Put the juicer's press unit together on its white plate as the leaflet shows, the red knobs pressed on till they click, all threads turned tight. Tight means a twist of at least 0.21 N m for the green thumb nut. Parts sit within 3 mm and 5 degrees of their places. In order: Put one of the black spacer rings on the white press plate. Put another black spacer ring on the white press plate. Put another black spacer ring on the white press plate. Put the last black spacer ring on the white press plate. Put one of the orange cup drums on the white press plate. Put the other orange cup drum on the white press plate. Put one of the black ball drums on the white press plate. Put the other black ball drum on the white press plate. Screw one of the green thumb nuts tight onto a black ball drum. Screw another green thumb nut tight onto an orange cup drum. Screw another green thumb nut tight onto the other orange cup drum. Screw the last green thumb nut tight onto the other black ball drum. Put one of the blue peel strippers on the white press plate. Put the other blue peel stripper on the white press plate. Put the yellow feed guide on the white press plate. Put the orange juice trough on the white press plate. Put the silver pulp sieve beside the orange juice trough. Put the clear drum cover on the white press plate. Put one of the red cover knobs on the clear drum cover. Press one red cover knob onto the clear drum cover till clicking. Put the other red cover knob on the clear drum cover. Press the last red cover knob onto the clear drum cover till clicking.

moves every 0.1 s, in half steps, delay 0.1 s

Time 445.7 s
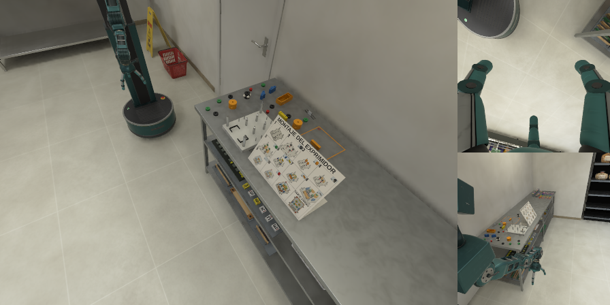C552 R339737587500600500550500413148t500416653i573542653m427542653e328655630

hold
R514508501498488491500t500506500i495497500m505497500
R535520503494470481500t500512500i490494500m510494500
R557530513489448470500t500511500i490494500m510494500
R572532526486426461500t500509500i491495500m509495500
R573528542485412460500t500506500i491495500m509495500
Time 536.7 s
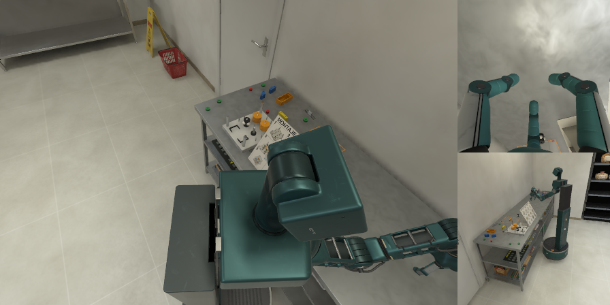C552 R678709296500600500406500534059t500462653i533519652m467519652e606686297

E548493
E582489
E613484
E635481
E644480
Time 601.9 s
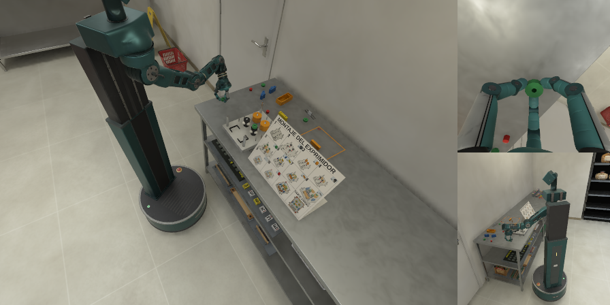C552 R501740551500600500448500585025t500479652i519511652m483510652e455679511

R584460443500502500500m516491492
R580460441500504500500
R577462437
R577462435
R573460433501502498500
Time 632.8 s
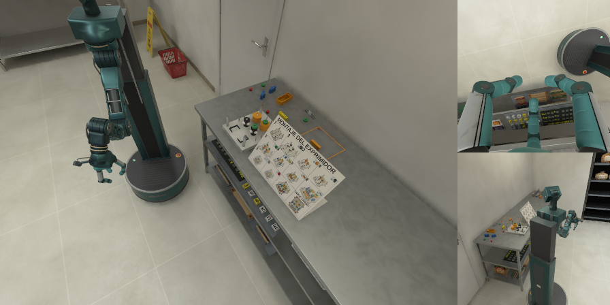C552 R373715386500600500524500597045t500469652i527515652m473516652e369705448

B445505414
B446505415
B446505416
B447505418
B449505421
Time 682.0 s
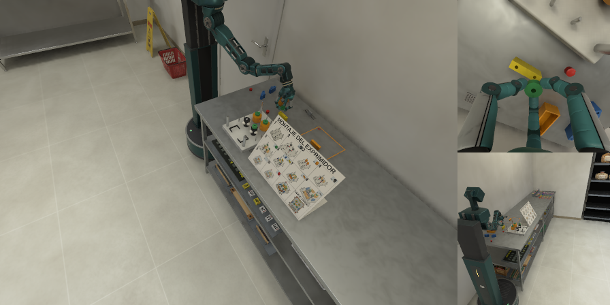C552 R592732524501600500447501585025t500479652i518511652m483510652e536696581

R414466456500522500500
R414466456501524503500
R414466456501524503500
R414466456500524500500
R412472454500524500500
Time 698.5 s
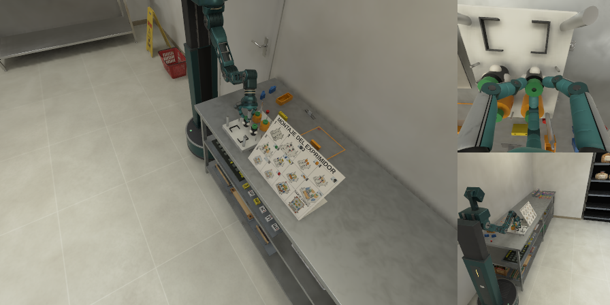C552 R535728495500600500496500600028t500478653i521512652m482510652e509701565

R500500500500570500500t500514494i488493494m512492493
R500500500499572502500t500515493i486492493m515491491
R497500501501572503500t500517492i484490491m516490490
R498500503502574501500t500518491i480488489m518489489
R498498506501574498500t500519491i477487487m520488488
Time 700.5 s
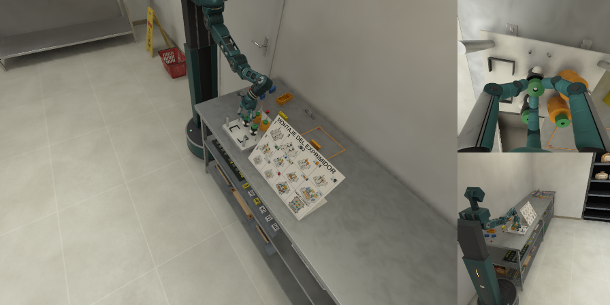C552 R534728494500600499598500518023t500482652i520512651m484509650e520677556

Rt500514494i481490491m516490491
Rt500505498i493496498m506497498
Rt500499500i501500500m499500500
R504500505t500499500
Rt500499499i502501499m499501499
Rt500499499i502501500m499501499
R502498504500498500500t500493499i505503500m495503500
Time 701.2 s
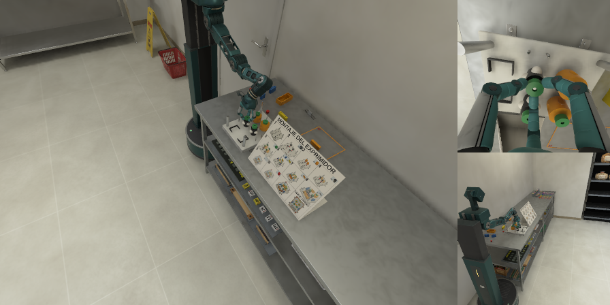C552 R535728495500600499599500517028t500479652i522512651m482510651e520677556

R505484503498490499500t500489500i506504501m491505501
R505470503497482498500t500490500i505503501
R507470505494472498500t500496501i502501501m495503501
R508476503491466499500i500500501
R509484504491464499500
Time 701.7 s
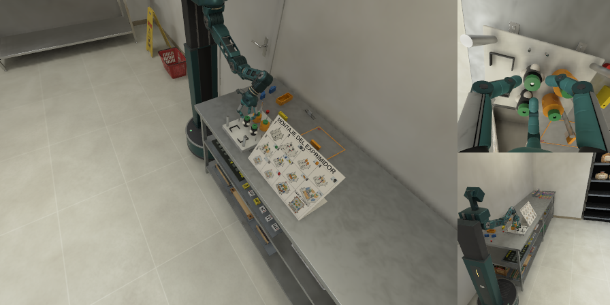C552 R536723495501600497596499529046t500468652i528516652m474515652e520682558

R511488505491464499500
R513492506491462499500
R513494506491462499500
R513496506490464500500
R514496507490464500500
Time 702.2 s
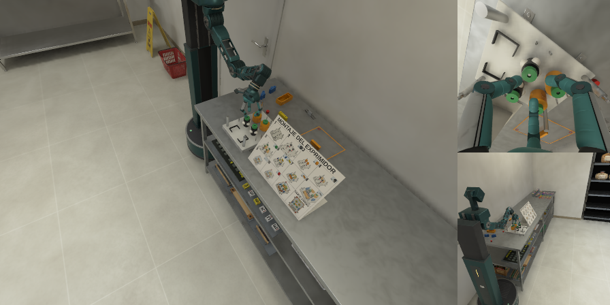C552 R539720497505599490581502559046t500469653i527516653m473516652e519692563

R514496507490464500500
R517496507490464500500
R517496507489464502500
R518496510489464502500
R519494511489464502500
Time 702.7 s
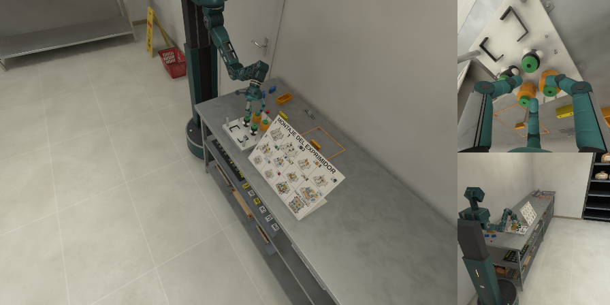C552 R543719498508598483557509582046t500469653i527516653m473516652e518700569

R521494512487464501500
R521494512487464501500
R521494515489464502500
R525494517488464504500
R525494520488464504500
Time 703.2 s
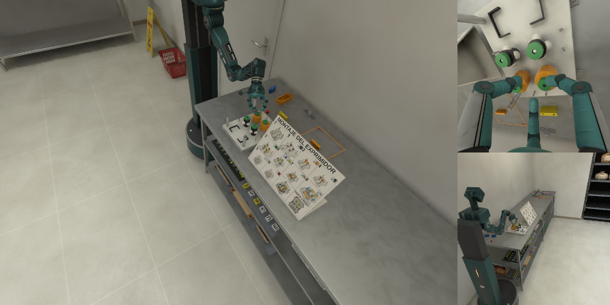C552 R548717501513596476527520594046t500469653i527516653m473516652e517706574

R529492522488464504500
R531492526489464502500
R537492535487464501500
R542490546487466501500
R546486563492468502500
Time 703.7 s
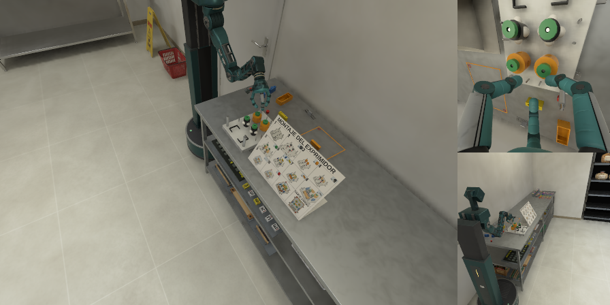C552 R557715508519594470495531595046t500469653i527516653m473516652e516711580

R549486580494470501500
R546500592500478500500
R538516597507488500500
R528534597513498502500
R522546595515502503500
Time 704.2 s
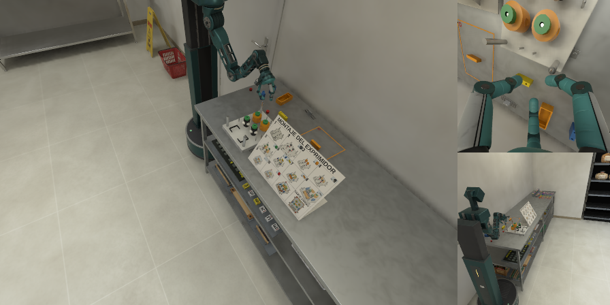C552 R569714529525593472474534590046t500469653i527516653m473516652e518716591

R515550595517504507500
R509550596519506508500
R503550594521508512500
R499548594520510516500
R495546591520510521500
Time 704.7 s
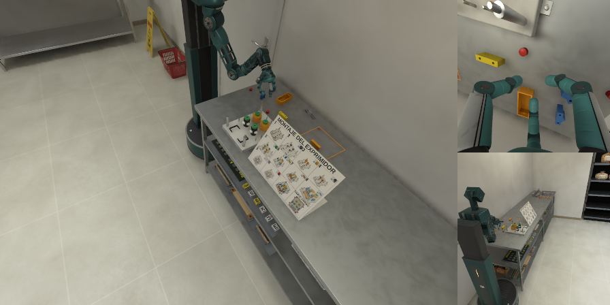C552 R572727554518597486476519595046t500469653i527516653m473516652e518722604

R494544583520508521500
R494534561516506519500
R496520538511506515500
R499508516506504509500
R499502504
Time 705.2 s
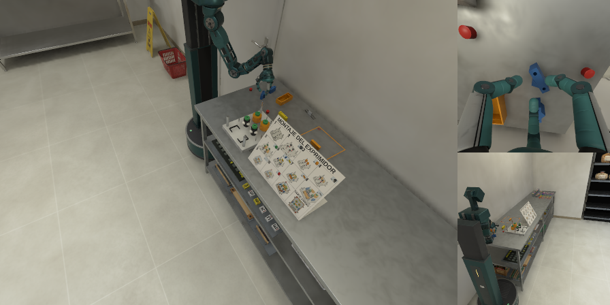C552 R570737573501600499482501598046t500469653i527516653m473516652e520722610

hold
hold
R498512499
R498526499t500503500i498499500m501499501
R497532501500502500500t500505500i496498500m503498501
R500526500t500504500m504498500
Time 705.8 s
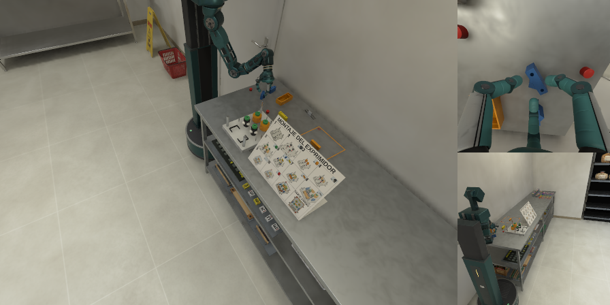C552 R570740574500600500483500598045t500469653i527516653m473516652e519723611

R500518500t500504499i495497499m505497499
R500512500t500502500i498499500m502499500
Rt500502499i498499499m502499499
Rt500504499i495497498m505497498
Rt500503500i497498500m503498500
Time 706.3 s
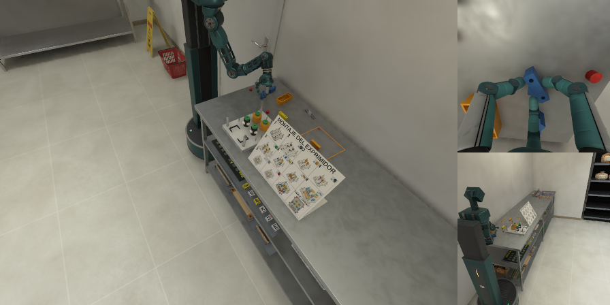C552 R570744574500600500483500599035t500475652i522513652m477513652e517724612

Rt500502499i497499499m503498499
Rt500500501i501501501m499501501
Rt500503501i497499501m503498501
R500500500500498500500i502501501m502499501
Rt500505500m503498500
Rt500500499m505497500
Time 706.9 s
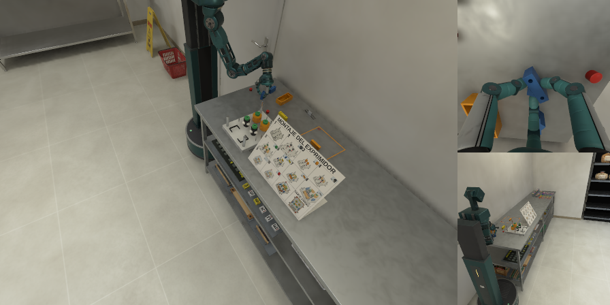C552 R570744574500600500483500599027t500479653i520511653m482511653e517724612

Rt500499500
Rm504498500
hold
Rt500503499i495497499m504498498
Rt500506498i492495497m507496496
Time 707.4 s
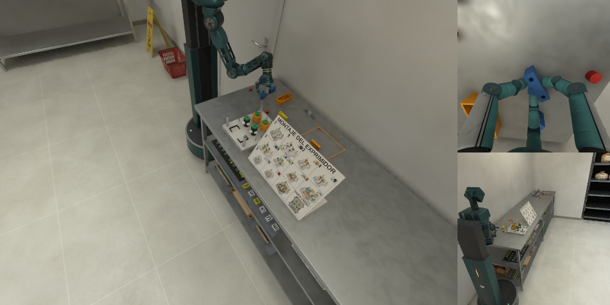C552 R570744574500600500483500598025t500479653i522513653m486508653e516724612

hold
Rt500505498m507496497
Ri493496497
R499496497500502500500
R492480487500504500500
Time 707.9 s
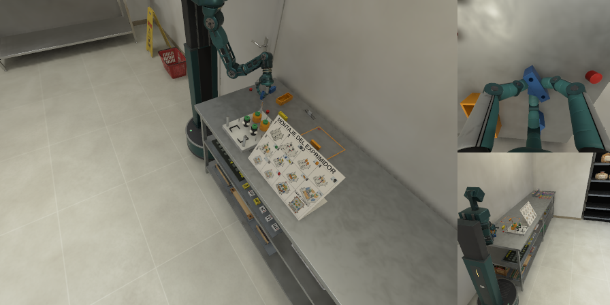C552 R570744574500600500483500598021t500482652i520512652m487507652e516724612

R485464473500508500500
R469464447500518500500
R456470423500526500500
R447474410500530500500
R445476407500530500500
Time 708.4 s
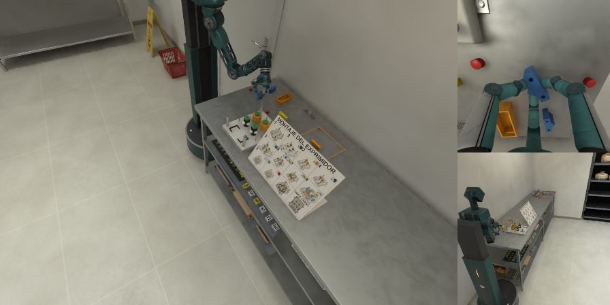C552 R562737561500600500498500600021t500482652i520512652m487507652e518722606

R447478408499528502500
R447478410499528502500
R447476410499526502500
R446476409500526500500
R446476409500526500500
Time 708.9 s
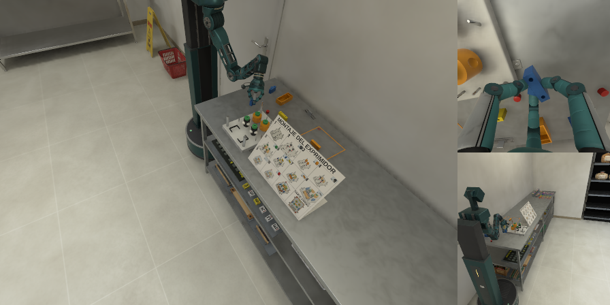C552 R548731537500600500523500597021t500482652i520512652m487507652e517717591

R447478410499524502500
R449476409497522501500
R450478410498522499500
R451484416500520500500
R454494425499518502500
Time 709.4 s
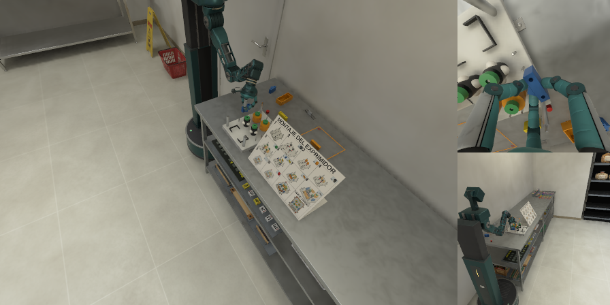C552 R534725513500600501543499590021t500482652i520512652m487507652e514708575

R471514451
R488530479498504499500
R499526497
Rt500502499i494497498m504499498
Ri494498498m505499498
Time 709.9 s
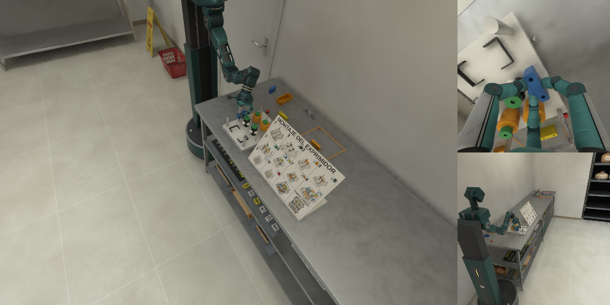C552 R529729505500600501549499587021t500482652i520512652m487507652e511705570

Rm505499498
Ri494498498m505499498
R502502501502502501500
R502504501503504502500i494498498m505499498
R502506501i494498498m505499498
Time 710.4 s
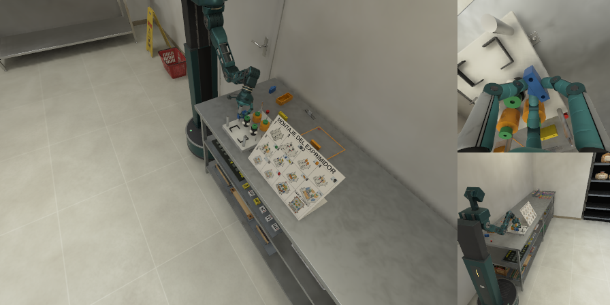C552 R529729505500600501550499587021t500482652i520512652m487507652e511705570

R502510501i494498498m505499498
R500512500i494498498m505499498
R500512500i494498498m505499498
R500514500i494498498m505499498
R500518500i494498498m505499498
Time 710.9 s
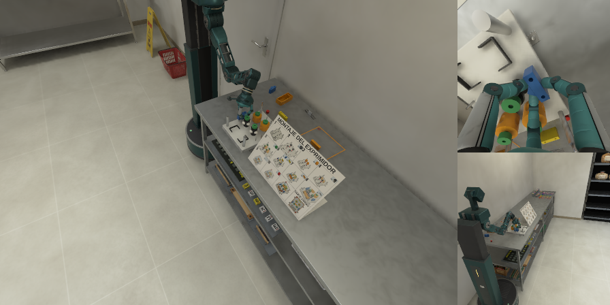C552 R530732505499600502551499586021t500482652i520512652m487507652e511705570

R500518500i494498498m505499498
R500518500i494498498m505499498
R500514500i494498498m505499498
R500510500i494498498m505499498
Ri494498498m505499498
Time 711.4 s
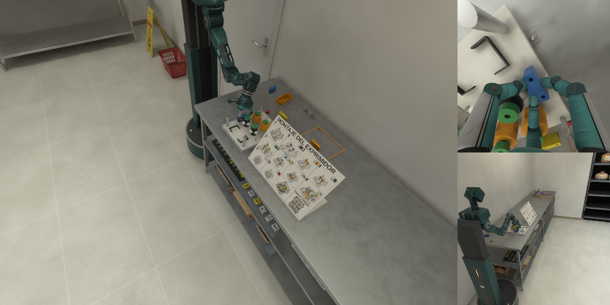C552 R530737505499600502551499586021t500482652i520512652m487507652e511707571

Ri494498498m505499498
Ri494498498m505499498
Ri494498498m505499498
Rt500501499i495498498m504499498
Rt500501500i498499500m501500500
Rt500499500i501500500m499500500
Rt500499500i501501500m499501500
Rt500498500i502501500m498501500
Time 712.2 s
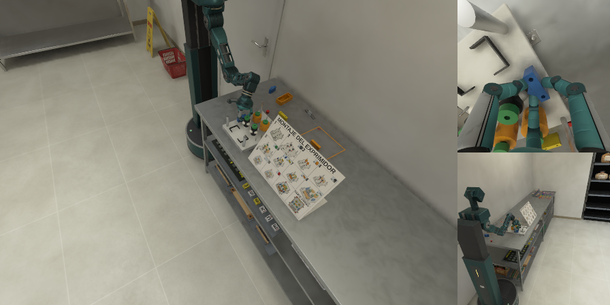C552 R530737505499600502551499586023t500481652i521512653m486508653e511707572

Rt500497500i502501500m498501500
R500496500
R501476503t500492500i506503500m490506500
R504456508500496500500t500491501i507504500m489507500
R522454535501486496500i504503500
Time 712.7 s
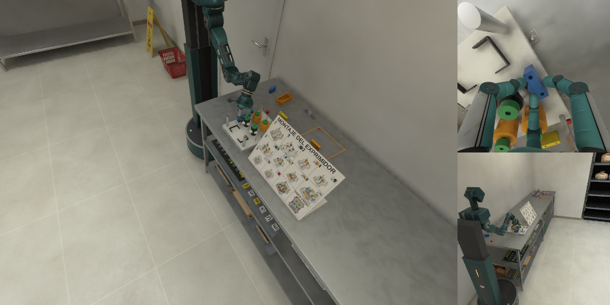C552 R530734505499600502550499586035t500475652i525515653m481511652e511706571

R541468564500476493500t500496500i501500500
R552488584500470490500
R555500589501468488500
R555506589499466487500
R555508586498464489500
